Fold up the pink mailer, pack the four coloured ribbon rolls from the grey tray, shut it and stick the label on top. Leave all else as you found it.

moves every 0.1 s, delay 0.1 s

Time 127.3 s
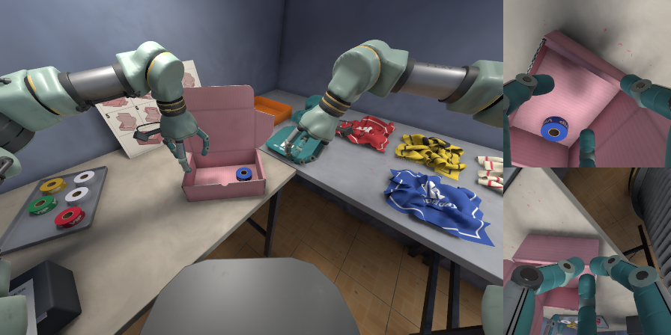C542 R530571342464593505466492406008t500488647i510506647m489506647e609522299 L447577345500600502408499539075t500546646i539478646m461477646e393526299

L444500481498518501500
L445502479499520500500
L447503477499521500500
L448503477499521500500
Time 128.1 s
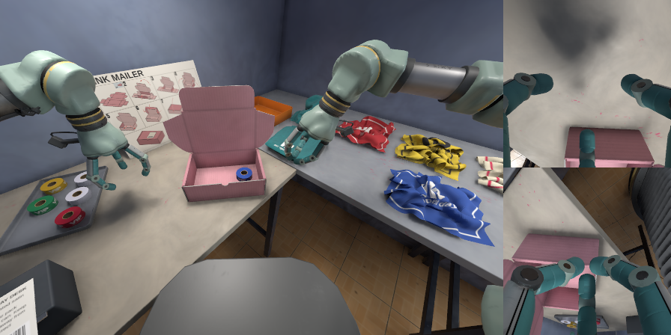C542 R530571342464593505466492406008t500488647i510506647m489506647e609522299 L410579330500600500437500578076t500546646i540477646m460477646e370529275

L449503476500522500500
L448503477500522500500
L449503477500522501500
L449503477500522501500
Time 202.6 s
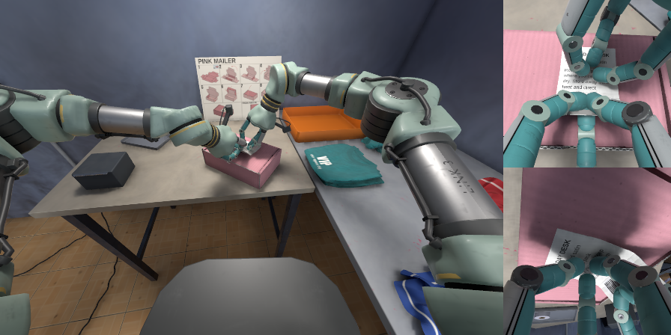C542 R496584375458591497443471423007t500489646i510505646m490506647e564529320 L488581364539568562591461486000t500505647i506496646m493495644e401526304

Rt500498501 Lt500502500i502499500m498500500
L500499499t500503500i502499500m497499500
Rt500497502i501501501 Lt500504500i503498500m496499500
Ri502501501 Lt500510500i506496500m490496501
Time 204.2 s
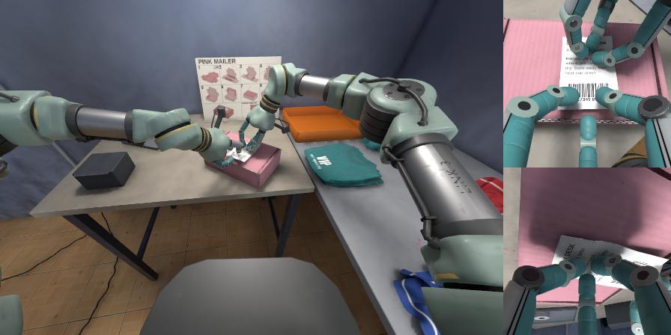C542 R496585375458591497443471423008t500490646i511507647m490506647e564530321 L483579357539568562591461486022t500518647i515491647m481490647e395525300

Rt500491504
hold
hold
Rt500490504
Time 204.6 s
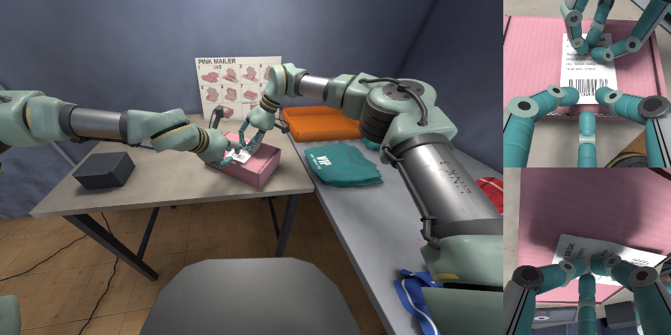C542 R496585375458591497443471423007t500489646i510507647m490506647e564530321 L483579356539568562591461486020t500518647i515491647m484491647e394525300

hold
L501499500
Rt500490504
Rt500489504
hold
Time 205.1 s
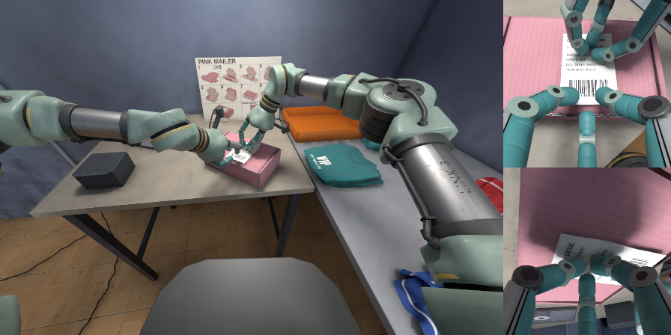C542 R496585375458591497443471423008t500489646i510507647m490506647e564530321 L483579357539568562591461486020t500518647i515491647m484491647e394525300

hold
R500497497
R496493494t500489504
R492494489t500490504
R489498486 L501499499
R491504488t500499501
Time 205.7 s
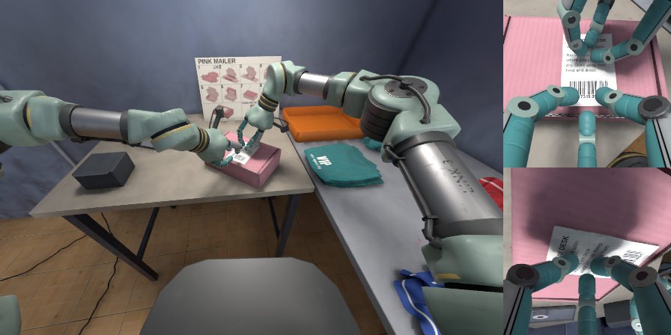C542 R494583373458591497443472423013t500480649i510507647m490506647e564528320 L483579356539568562591461486020t500518647i515491647m484491647e394525299

R494508492t500502500
R498509496t500503499
R499507497t500504499 L501499500500500501500
R502499500t500501500 L504496506498500502500
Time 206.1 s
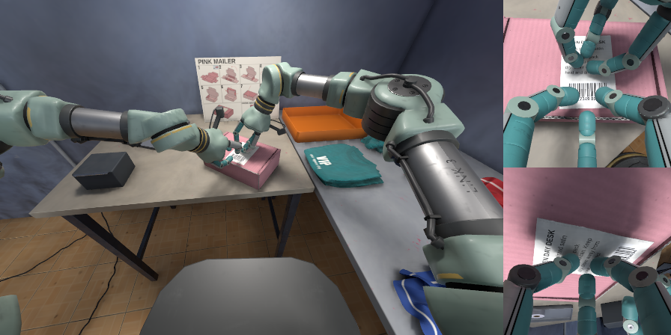C542 R491584371458591498443472423010t500485648i510507647m490506647e564528320 L483579357539568562591461486020t500518647i515491647m484491647e394525300

R505493503 L508493512495501504500
R511492514 L514495520493502506500
R517496522t500501499 L517500524492502508500e535486516
R515504520t500502499 L516507522492502507500
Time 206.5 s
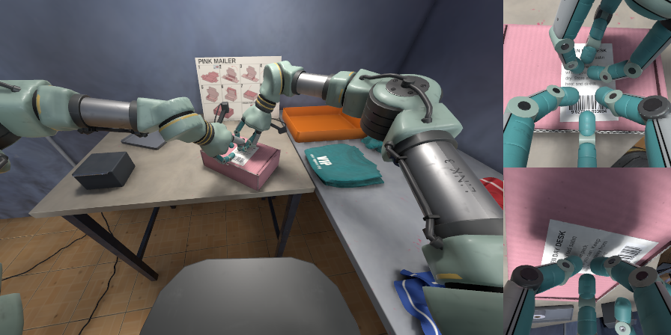C542 R493583373458591497443472423010t500486648i510507647m490506647e563528320 L485578360536573558592464487020t500518647i515491647m484491647e400521302

R509509511 L513510518494501505500
R503507502 L509515511
L504516505499500501500
R500502497t500497501 L498512495499500501500
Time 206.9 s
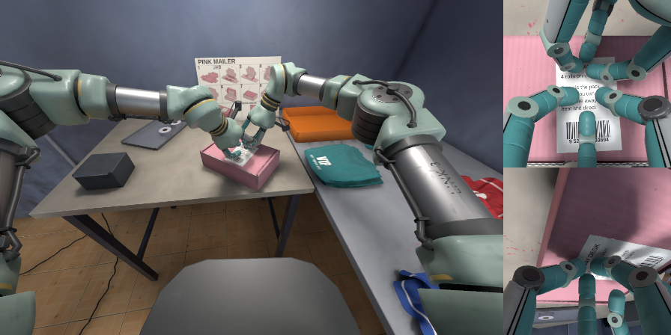C542 R497585379458591497443471423006t500491645i510507647m490506647e560531321 L490582368532580551595470488020t500518647i515491647m484491647e409521307

Rt500496502 L493506488497500502500
L491503483496500503500
Rt500495502 L490502482495500503500m494496503
L493501487m492496504
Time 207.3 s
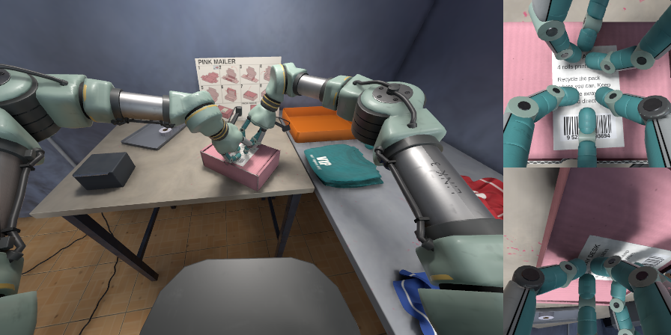C542 R497585379458591498443472423007t500490645i510507647m490506647e561531321 L488585364530582548595472489016t500518647i515491647m490494644e408521306

Lm491495504
Rt500494503 L499501497m490494504
Lm490494504
Rt500494503 Lm489494504
Rt500493503 L500500498m488493505
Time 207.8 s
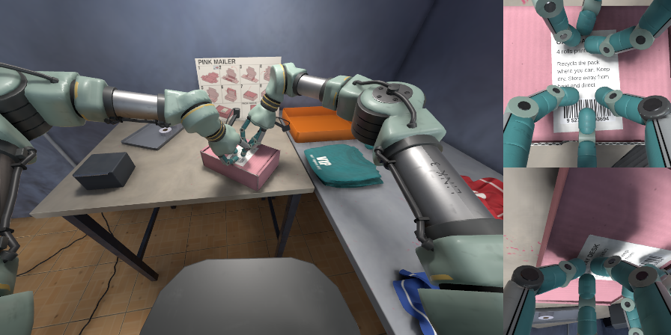C542 R497585379458591498443472423007t500490646i510507647m490506647e561531321 L487585362529584547596473490017t500518647i515491647m489493645e408520306

L499494498498499501500m487493505
L499488497496499502500m487493505
Rt500492504 L498490495495500503500m488493504
L498496494496500503500m493496502
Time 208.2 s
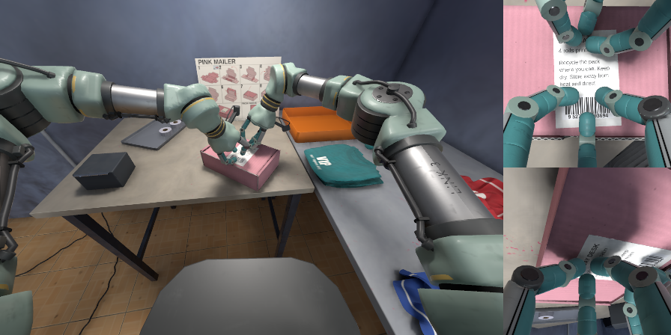C542 R497585379458591497443472423007t500490646i510507647m490506647e561531321 L487583362527585544596474491024t500518647i515491647m479488649e408519306

L498505495m504502499
Rt500492504 L499510497m507504498
Rt500492503 L500509498m507504498
R501504499t500492503 Lm504502499
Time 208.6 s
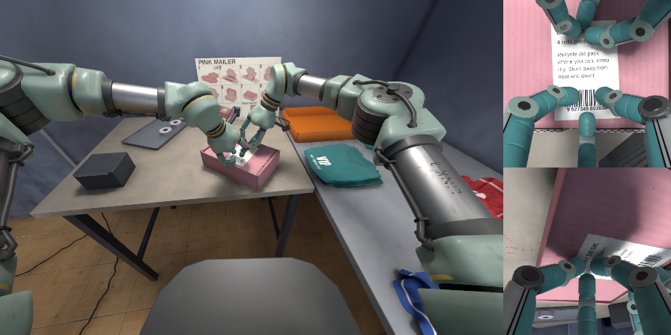C542 R497585379458591498443472423008t500489647i510507647m490506647e561531321 L486585360526587542597476492019t500518647i515491647m485491646e409518306

Rt500491503
hold
L500501501500500500500m497499501
Lm496498501
Rt500490504
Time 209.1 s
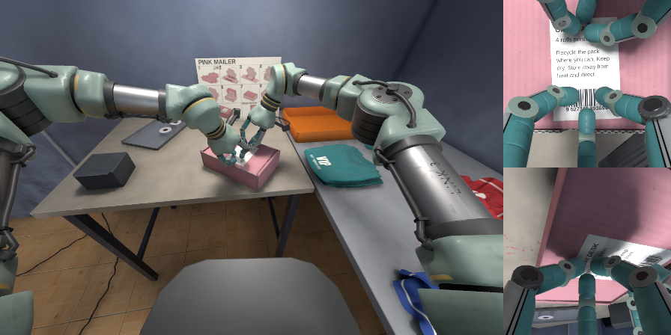C542 R497585379458591497443472423008t500489646i510507647m490506647e560531321 L486585360525587541597476492017t500518647i515491647m488493645e409519306

R501501499 L500498500m495497502
R503491497 L497488499m495496503
R506479494501501499500t500486504i503501500m497502500 L493476500501500500500t500504500i504498500m491494503
R510472489503502498500 L487470503502500499500m494496501
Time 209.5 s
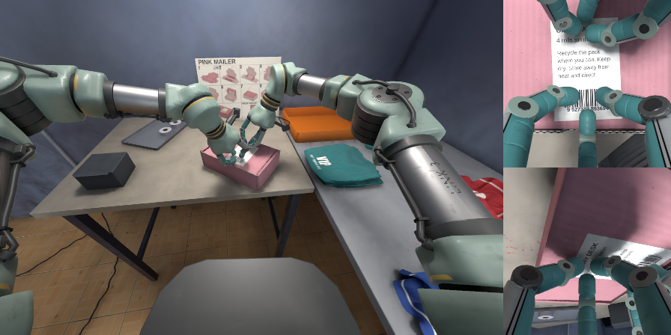C542 R497583378458591497443472423012t500482649i510507647m489506647e561529320 L485583360525587541597476492020t500518647i515491647m484491647e408517304

R514471483505502498500t500501498i504502500m497502500 L481472505502500499500m498499500
R518475479506502497500t500504497i504502500m496502500 L475477509503500498500t500504500i504498500m498499499
R521479477507501497500i504502500 L473480512503500498500
R522481477507502496500t500498499i505503500m495503500 L471482515503500498500t500507500i506497500m495497500
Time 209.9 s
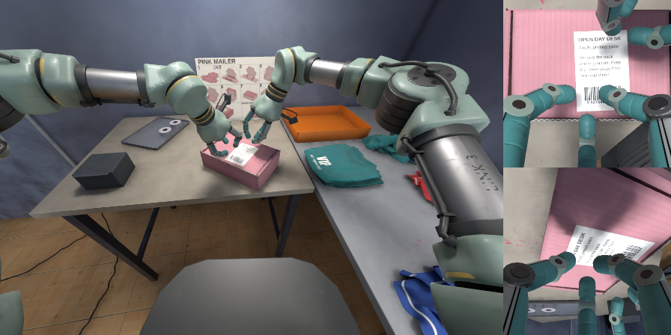C542 R502574373461592504440478423020t500480647i515509647m485508646e573520316 L478574363527586544596474491031t500523647i520488647m479488647e401515300

R522482477507502496500t500498499 L471482515503500498500t500503500i503498500m497498500
R522482477507502496500t500495500i506503500m494503500 L471482514503500498500t500507500i506496500m494496500
R522482476507502496500t500497500i503502500m497502500 L471481514503500498500t500503500i503498500m497498500
R523481476507502496500t500494500i506503500m494503500 L471482514503500499500t500508500i507496500m493496500
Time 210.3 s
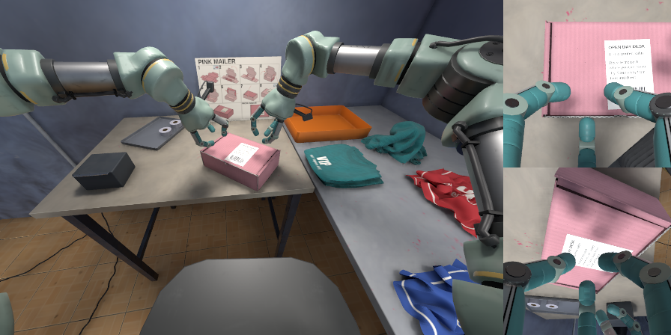C542 R511568365466593514438489423031t500476647i520512647m480511646e585512309 L467568369529583547595472490043t500530647i526485647m474485647e395516295

R523481476507502496500t500497500i503502500m497502500 L471482514503500499500t500503500i503498500m497499500
R522482477507502497500t500493500i506503500m494504500 L471482515504500498500t500508500i507496500m493496500
R520483478507502497500t500495500 L472483514
R514488485i503502500 L481488509502500499500
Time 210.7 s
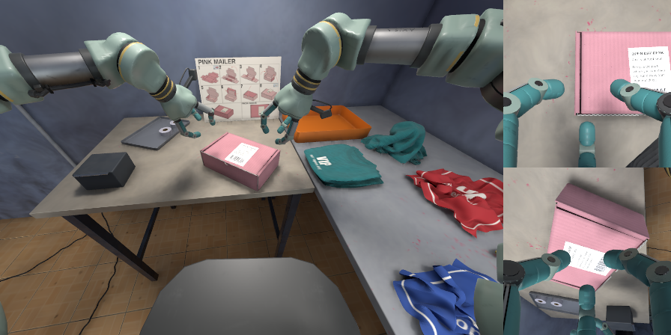C542 R519561357471593524435499424043t500470647i525515647m475515646e595506301 L456561375531581550595470489058t500537647i532482647m468482647e390517292

hold
R502499498500500499500 L499498500501500500500
hold
hold
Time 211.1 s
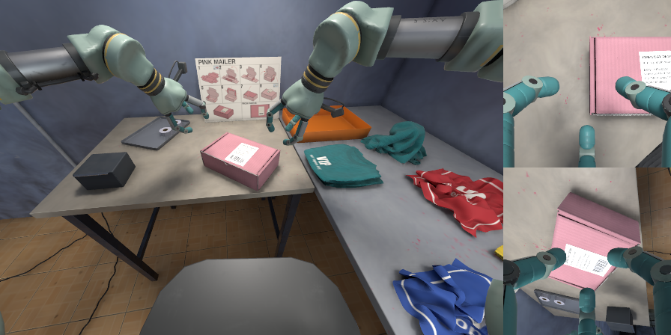C542 R522559355472592527434502425048t500468647i527516647m473516646e596505299 L452559377532580551595470488063t500540647i534480647m466480647e389517292

hold
L501498498
R500498498 L501498498
L501498497
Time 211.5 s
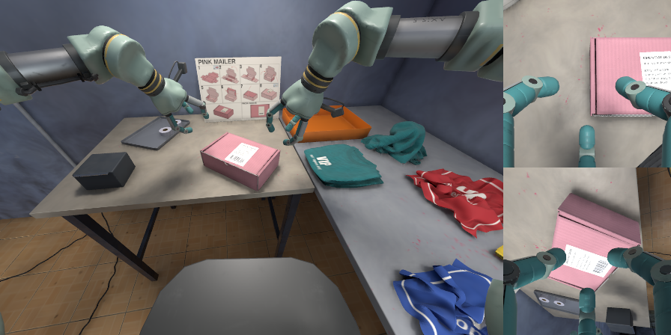C542 R522559355473592527434502424048t500468647i527516647m472516646e596505299 L452559377532580551595470488064t500540647i534480647m465480647e389518292

hold
L501498498
hold
hold
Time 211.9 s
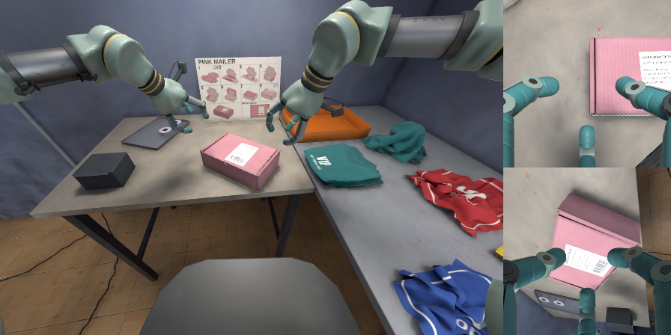C542 R522559355473592527435502424048t500468647i527516647m472516646e596505299 L453559376532580551595470488064t500540647i534480647m465480647e389517292

hold
hold
hold
hold
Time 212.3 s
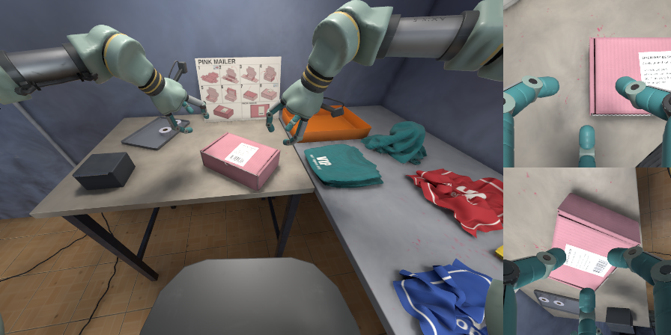C542 R522559355473592527435502424048t500468647i527516647m472516646e596505299 L453559376532580551595470488064t500540647i534480647m465480647e389517292

hold
hold
hold
hold
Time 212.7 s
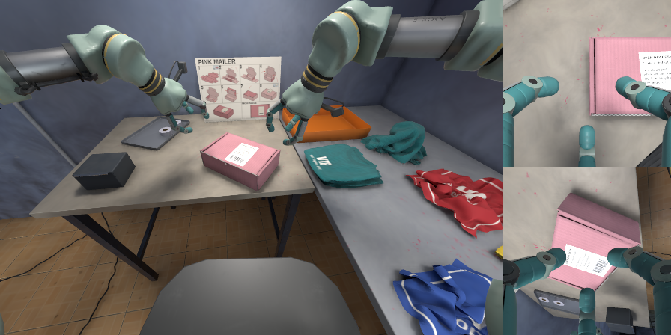C542 R522559355473592527435502424048t500468647i527516647m472516646e596505299 L453559376532580551595470488064t500540647i534480647m465480647e389517292

done
